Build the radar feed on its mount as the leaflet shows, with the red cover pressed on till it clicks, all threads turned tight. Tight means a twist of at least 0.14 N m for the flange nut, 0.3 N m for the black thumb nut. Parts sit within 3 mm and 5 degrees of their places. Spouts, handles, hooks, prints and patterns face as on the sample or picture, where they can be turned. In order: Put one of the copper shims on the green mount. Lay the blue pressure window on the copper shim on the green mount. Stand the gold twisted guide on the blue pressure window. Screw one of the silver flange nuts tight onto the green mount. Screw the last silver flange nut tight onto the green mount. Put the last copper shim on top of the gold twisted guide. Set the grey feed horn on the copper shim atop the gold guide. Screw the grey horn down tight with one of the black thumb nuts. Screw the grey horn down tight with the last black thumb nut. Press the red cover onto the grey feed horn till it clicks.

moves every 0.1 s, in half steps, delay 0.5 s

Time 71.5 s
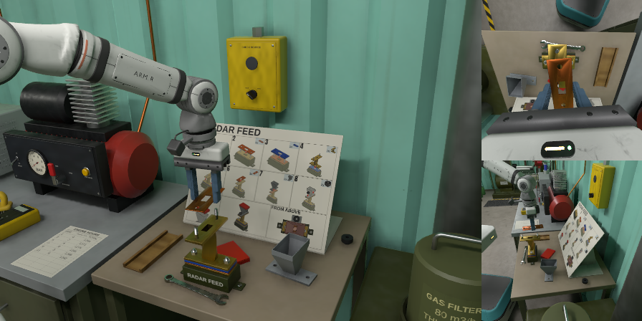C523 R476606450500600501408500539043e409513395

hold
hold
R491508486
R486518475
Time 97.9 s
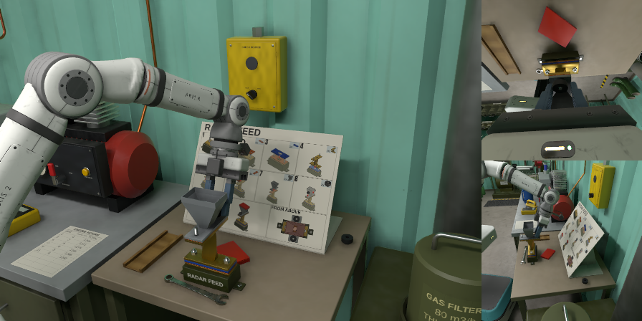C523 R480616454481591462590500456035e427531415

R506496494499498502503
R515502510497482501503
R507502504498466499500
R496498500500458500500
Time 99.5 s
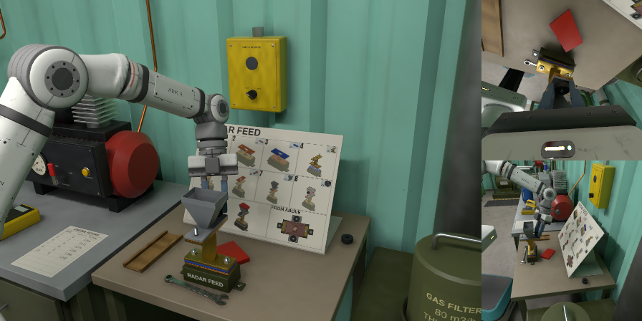C523 R480616455501591458600500503028e421528416

R502500501500550500500
R502500501500534500500
hold
hold
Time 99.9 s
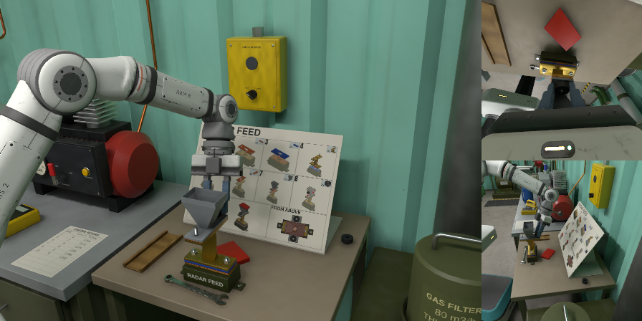C523 R480616455491591459598500478028e424530416

R502500501500508500510
hold
hold
hold
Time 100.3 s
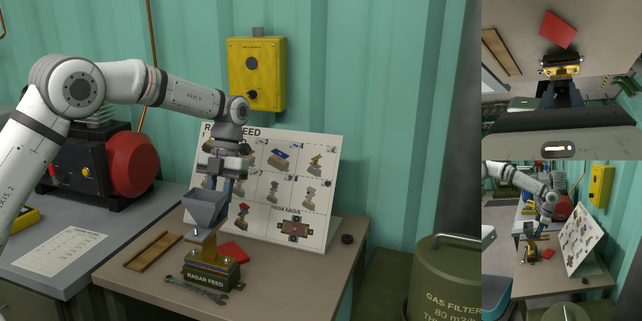C523 R480616455481590462589500454028e428532416

R502496501
R510482515503500499500
R526470528506500497500
R556476535514498494500
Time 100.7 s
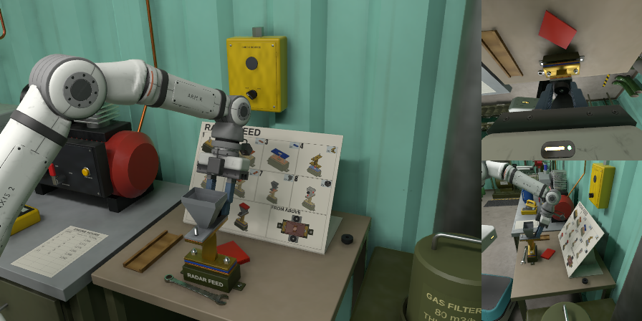C523 R480616455480590462588500453038e428532416

R587494533525494491500
R608518523534492487500
R612534515541490483500
R617540510542490481500
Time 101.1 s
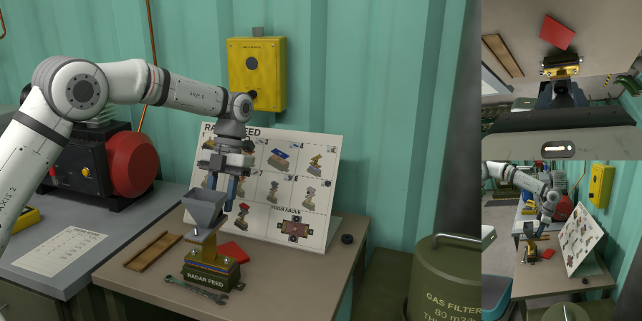C523 R482613457480591464588500452038e429533416

R619540511542490481500
R617542510542492481500
R617540510542492481500
R617538510542490481500
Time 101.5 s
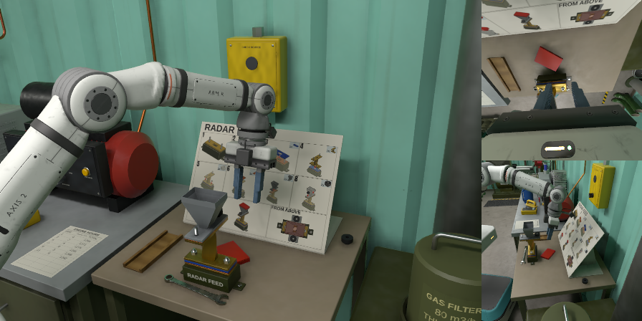C523 R500614463488598482590503456038e435538416

R617538510543490482500
R618536508543490482500
R613538508542492481500
R595546512535494485500
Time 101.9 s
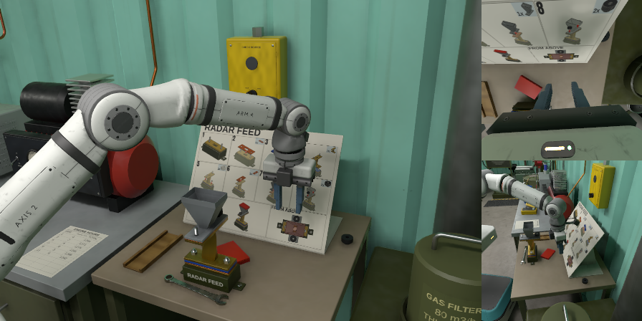C523 R525623465501599512593504463038e446544411

R571552515527494487500
R541554517516496491500
R517548516509498496500
R503528511
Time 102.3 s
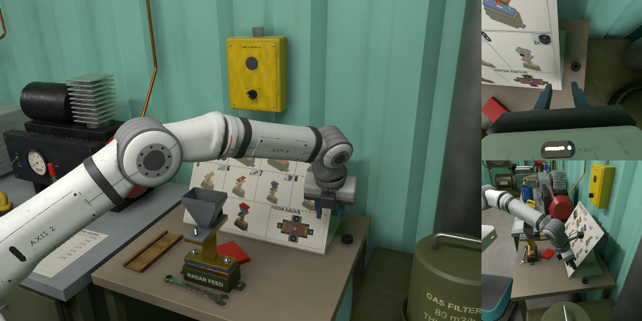C523 R550631467510591541596503471038e459558406

hold
R500500500
hold
hold
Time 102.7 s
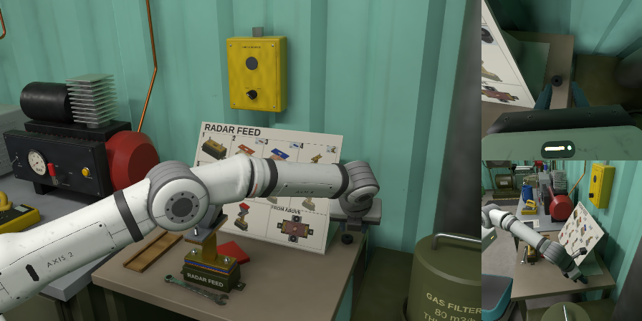C523 R563642471515582556597500474038e468577404

hold
R492510507
R486522513
R487526516
R492524514
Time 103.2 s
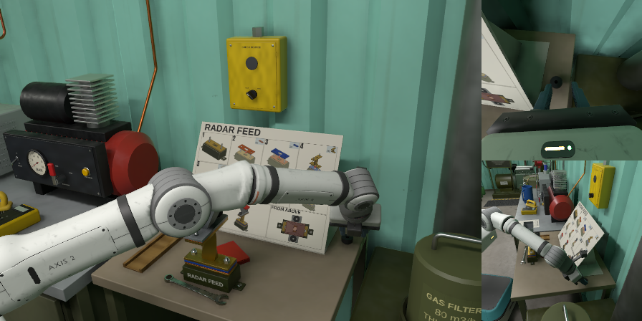C523 R563644471515581557597500475038e469581404

R497524514500502500500
R500520513
R500512509
hold
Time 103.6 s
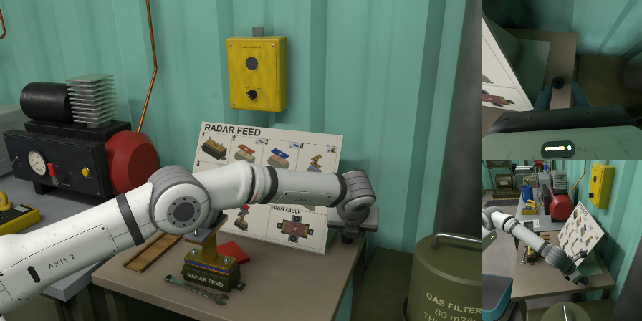C523 R561647473515581557597500475038e468580405

hold
R501498498500500500480
hold
hold
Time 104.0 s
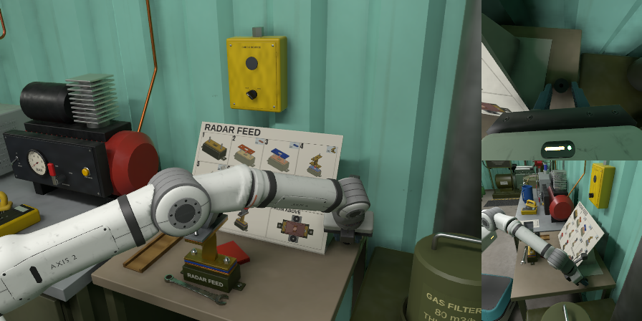C523 R560652476515581557597500474038e468582407

hold
hold
hold
R498496499
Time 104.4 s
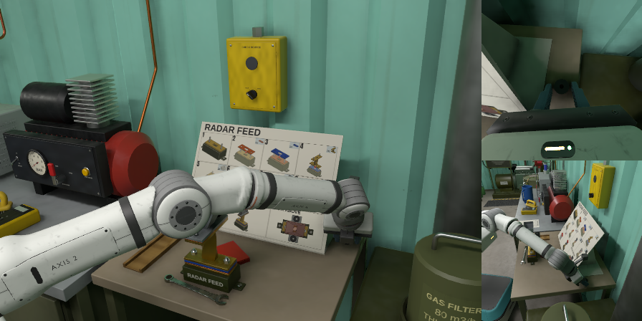C523 R561652476515581557597500474038e468583407

R497476489
R494452477
R476434460
R453434448500498500500
R429444442
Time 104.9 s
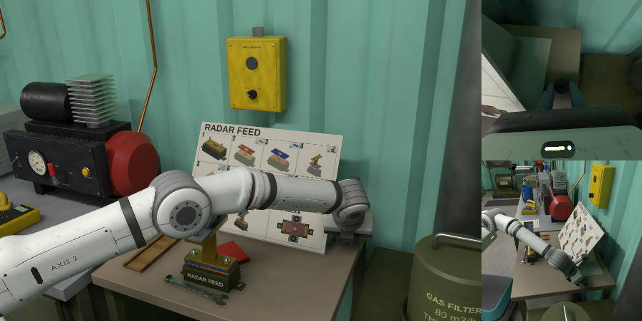C523 R561652476515581557597500474029e468583407

R411460441
R401470443
R400474442497498501500
R402474441
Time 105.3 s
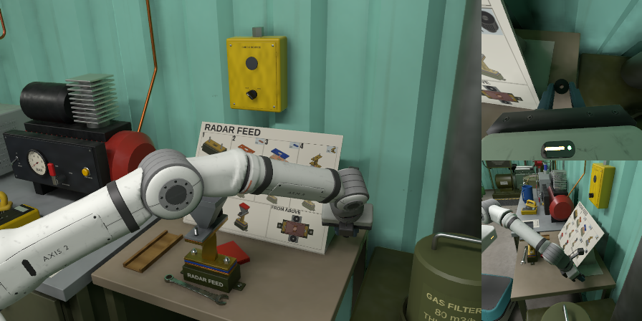C523 R557642470515581557597500474029e466572404

R401474443499498502500
R400474445
R400472445499498502500
R401470447499496502500
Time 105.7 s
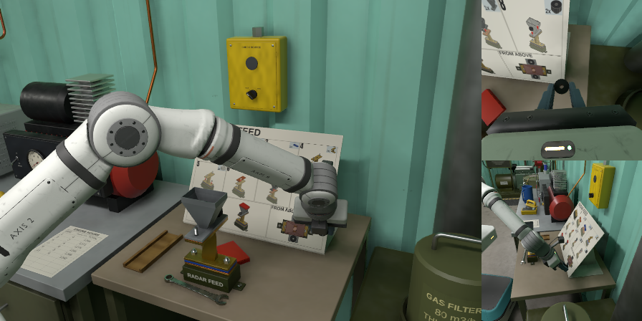C523 R538633458516580557597499474029e454545397

R399466451
R399464455
R399462460
R398458462500498500500
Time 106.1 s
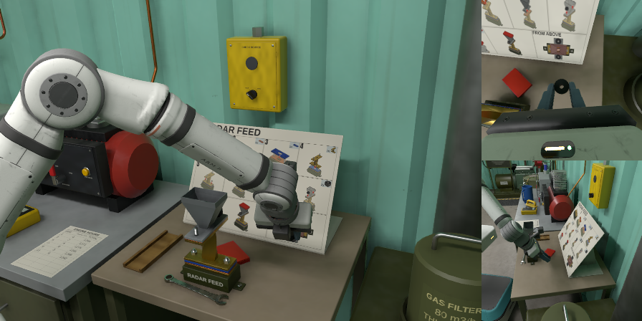C523 R517628446515581557597500475029e439528389

R399456464500496500500
R400456467499496502500
R409462474
R442478494499498502500
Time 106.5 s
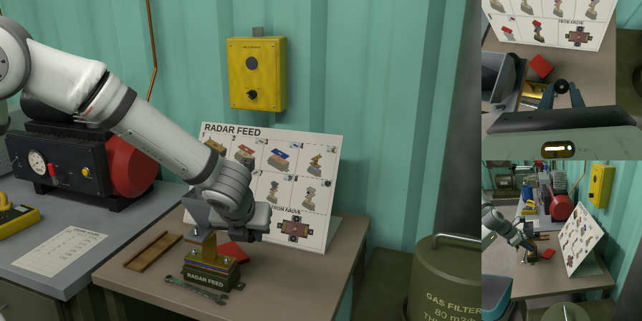C523 R495620435514581557597500476029e421515381

R477494513
R499502515
hold
hold
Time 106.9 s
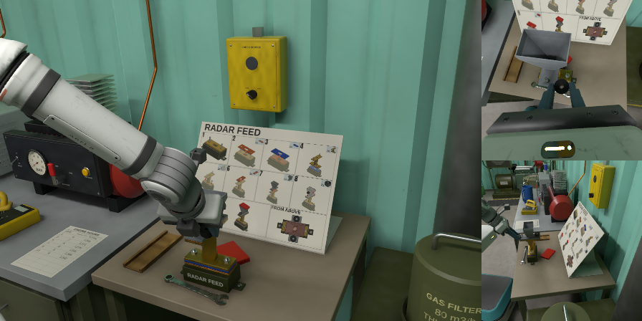C523 R474611428513581557598499478029e398507374

hold
hold
hold
R503500515
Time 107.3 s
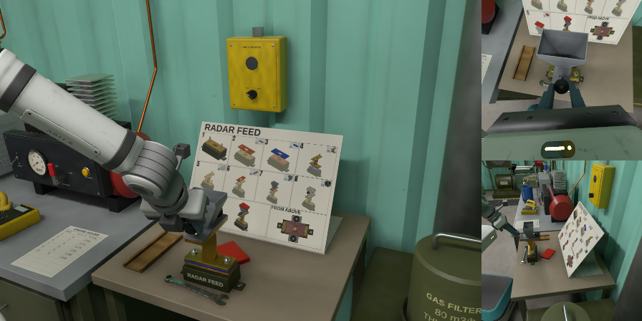C523 R469610429512581557598500479029e391506372

R505502530
R505504532
R504506527
R501508514
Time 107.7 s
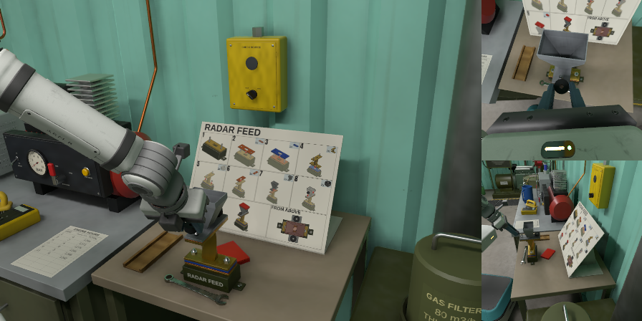C523 R469609429513581557598500479029e391506372

R500512504
R500518500
R501522498500502500500
R500516500500514500500
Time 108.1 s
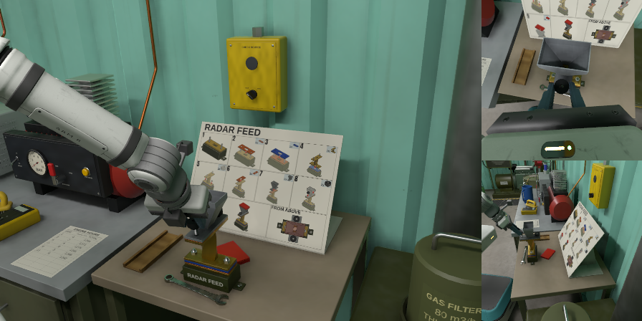C523 R470610435512581557598500479029e393506374

R500504500500526500500
R500502500500532500500
R500502500500530500500
R500502500500520500500
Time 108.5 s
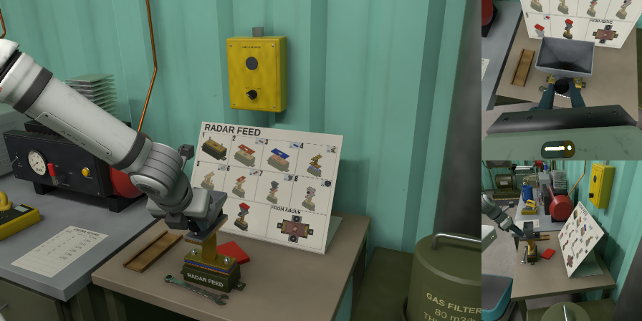C523 R470613436513581557598500479029e395506375

hold
hold
R500502500500500500510
R500502500500500500505
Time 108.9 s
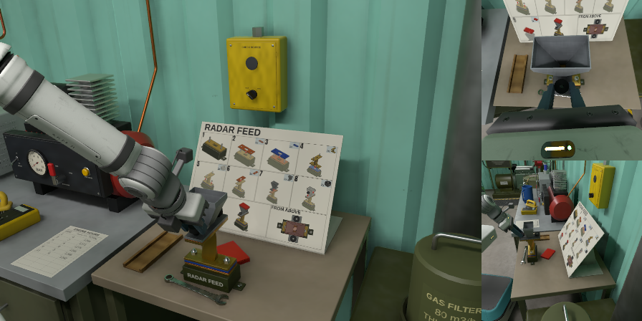C523 R470614436523581554592500461029e393506375

hold
hold
R500500500497500501500
R499502502490500506500
R499504502484500509500
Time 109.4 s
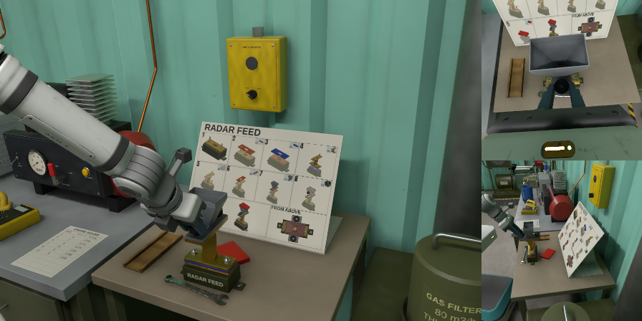C523 R470614436526581553590500456029e391506374

R500506500478500511500
R501504498478500511500
R503504490486500506500
R505504487
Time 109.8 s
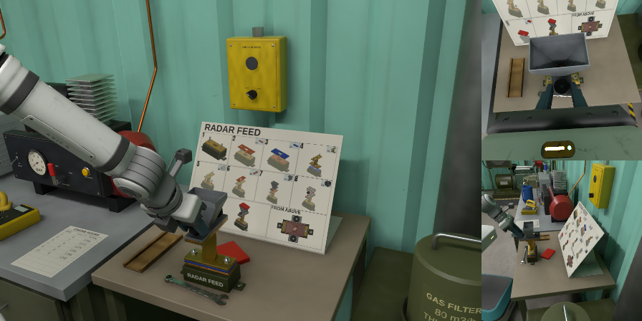C523 R470615436526581552590500456034e391506375

R509500505
R515500526
R509500530
R492500514
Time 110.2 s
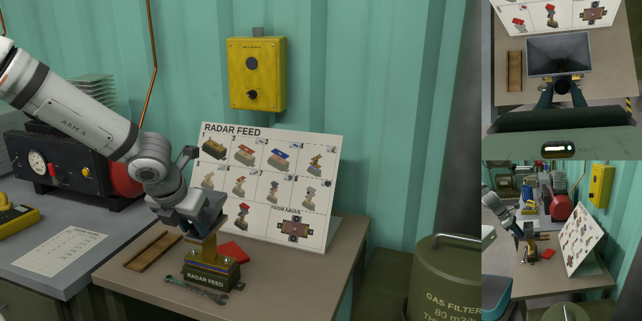C523 R470616436519589540590500456034e394506377

R476500481
R472500455
R483498459
R505498482
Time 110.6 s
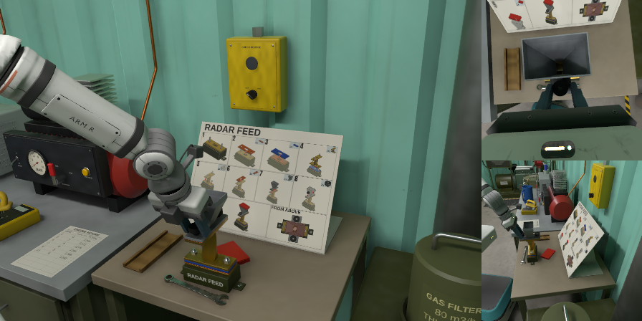C523 R471616437518591538590500456034e396507378

R525500518
R527502544
R514500542
R495500518
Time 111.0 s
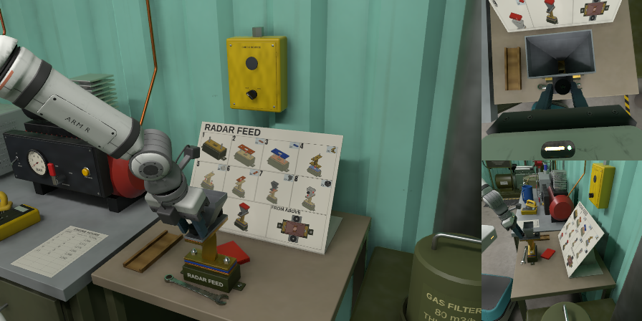C523 R468616434519590538590499456034e392506376

R476498481
R472498455
R485498460
R505498482
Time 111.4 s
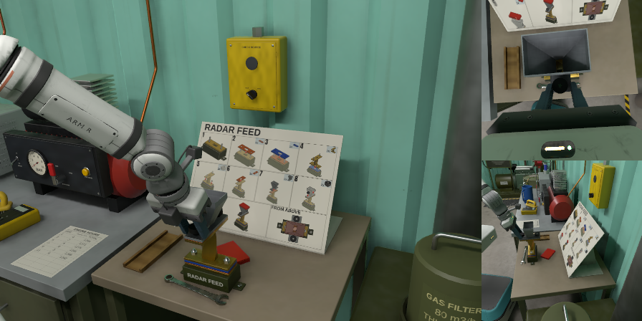C523 R471616436518591538590500456034e395507378

R522500518
R527502544
R512500541
R495500518
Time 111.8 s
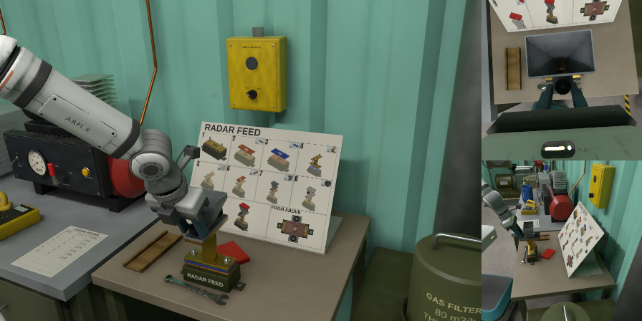C523 R468616434519590538590500456035e392506376

R476498481
R473498456
R483498459
R503498481
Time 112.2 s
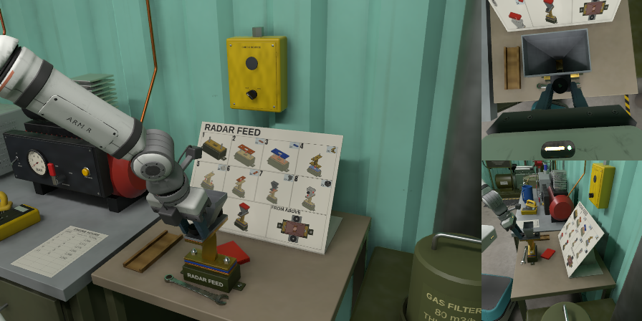C523 R471616436519591538590500456034e395507378

R523500517
R528502545
R514500542
R495500518
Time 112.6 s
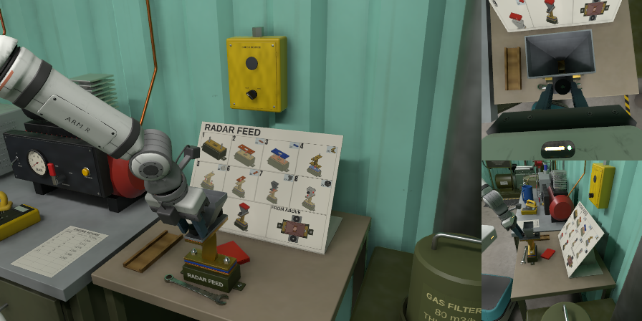C523 R469616435519590538590500456034e392506376

R476500481
R472500455
R483498459
R505498482
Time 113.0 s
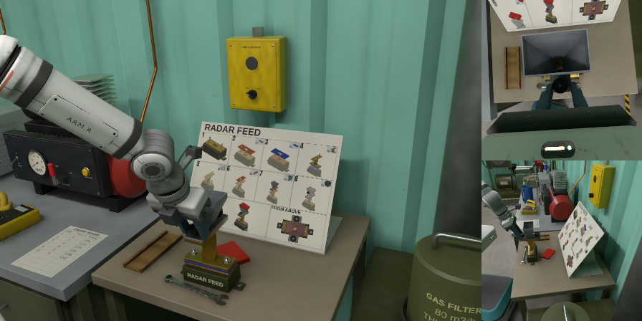C523 R471616436519591538590500456034e395507378

R524500519
R527502544
R512500541
R495500518
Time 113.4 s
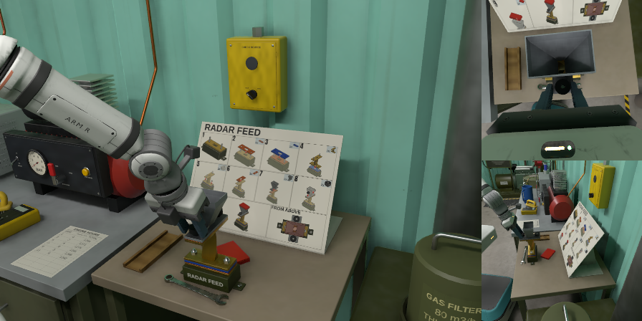C523 R468616434519590538590499456034e392506376

R476500481
R472500455
R483500459
R505498482
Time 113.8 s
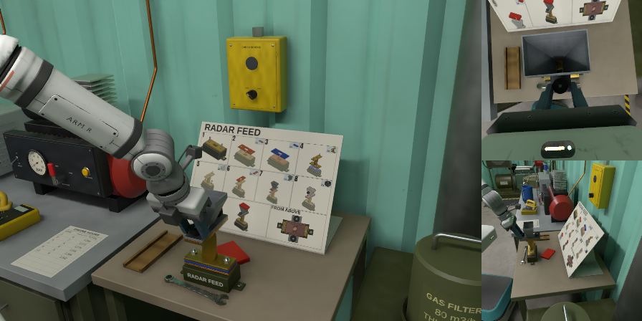C523 R471616436519591538590500456034e395507378

R525500518
R527502544
R514500542
R495500518
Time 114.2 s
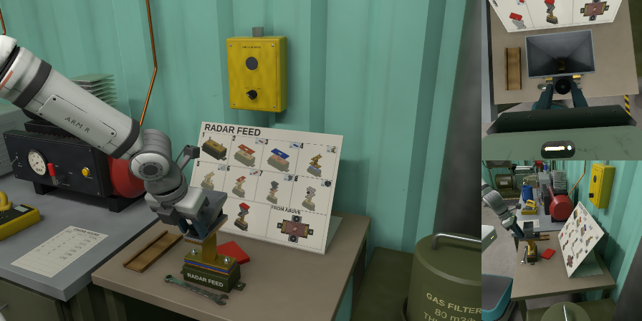C523 R468616434519590538590499456034e392506376

R475498480
R472498455
R485498460
R505498482
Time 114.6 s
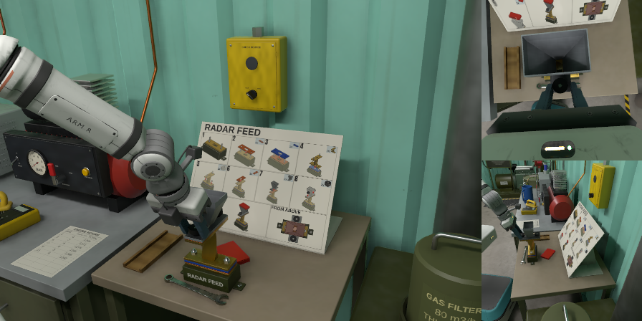C523 R471616436519591538590500456034e395507378

R525500518
R527502544
R514500542
R495500518
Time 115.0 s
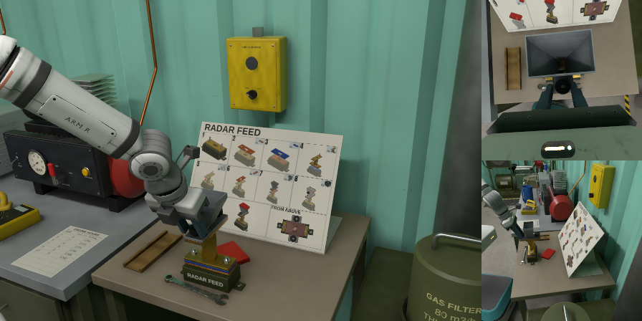C523 R468616434519590538590499456034e392506376

R475498480
R472498455
R485498460
R505498482
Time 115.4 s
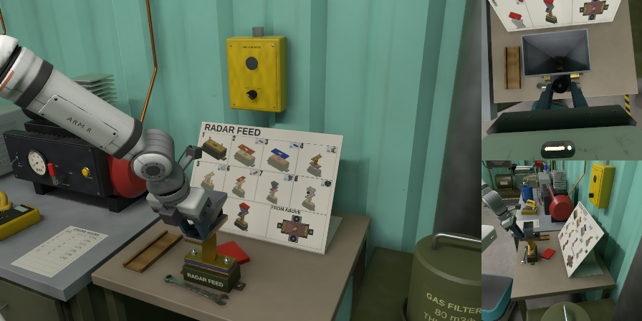C523 R471616436518591538590500456034e395507378

R522500518
R527502544
R514500542
R495500518
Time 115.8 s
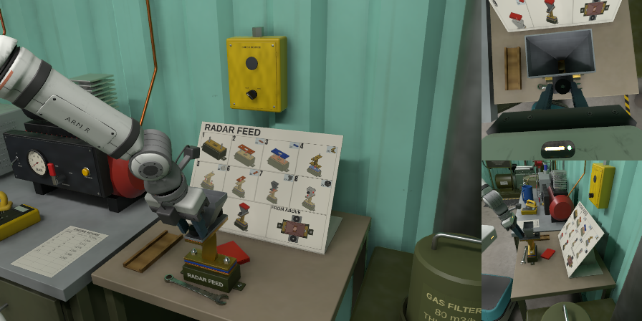C523 R468616434519590538590499456035e392506376

R476500481
R471498457
R476498464
R486498484
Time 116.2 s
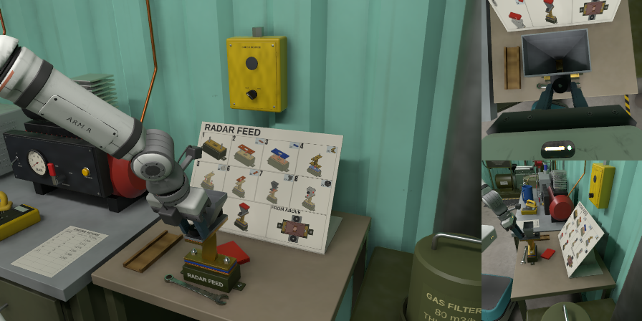C523 R471616436519591538590500456034e395507378

hold
hold
R506498497
R517498498
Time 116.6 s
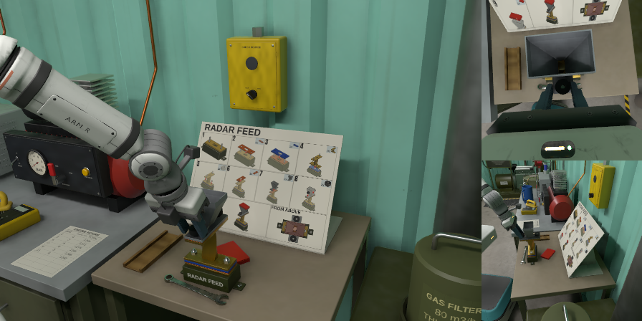C523 R468616435519590538590499456035e392506376

R525500520
R527500544
R514500542
R495500518
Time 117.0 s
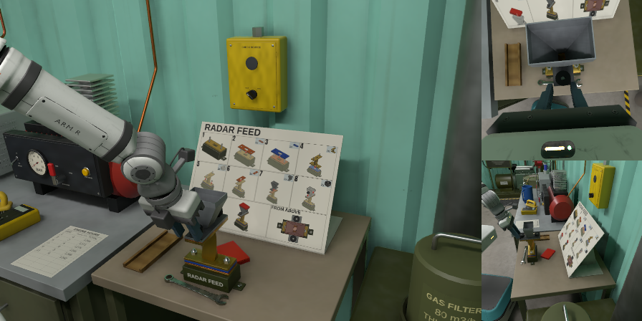C523 R467616432519590538590500456034e391506375

R476500481
R473500456
R484498458
R502498479
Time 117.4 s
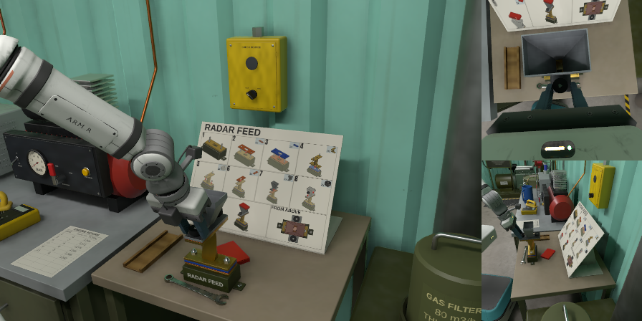C523 R471616436518591538590500456034e395507378

R522500518
R525502543
R513500532
R494502503500498500503
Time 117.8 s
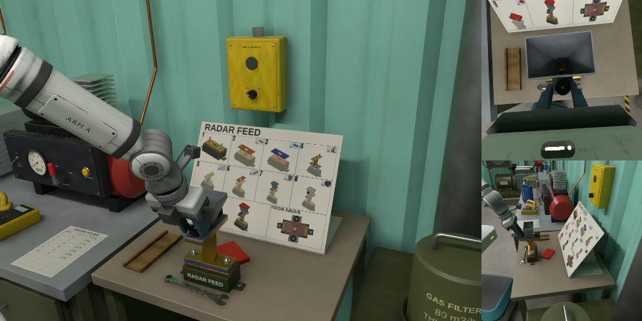C523 R469616435519590538590499456034e393506376

R486498488500482500500
R494498494500466500500
R501500498500456500500
R503500499500454500500
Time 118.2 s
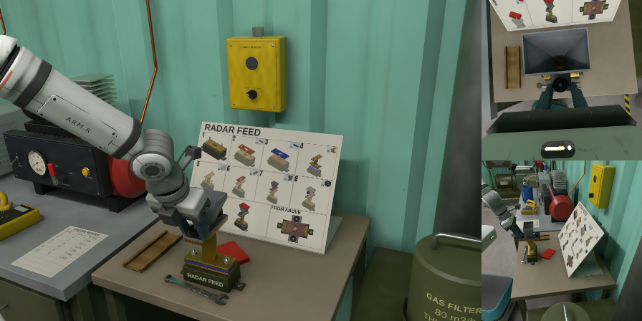C523 R470616436519591538590500456034e395507378

R501500498500456500500
R500502500500462500481
R500502500500476500500
R500500500
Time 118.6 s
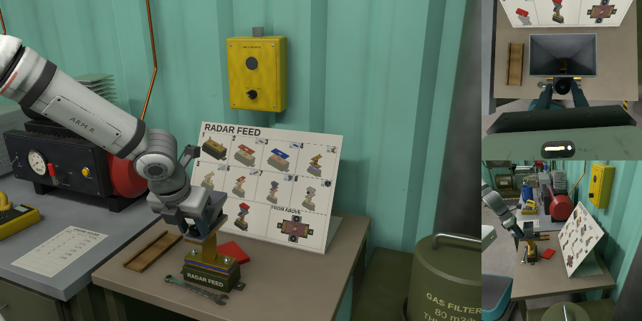C523 R469616436514591540595500468037e396507378

hold
hold
hold
R500498500500504500500
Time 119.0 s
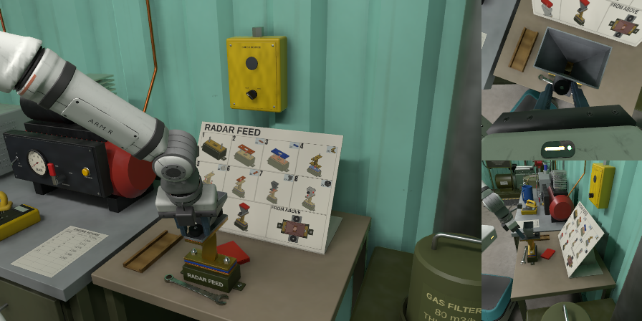C523 R470616436500591542600500499037e401508379

R500498500500520500500
R500498500500540500500
R500498500500550500500
R500498500500550500500
R500498500502552501500
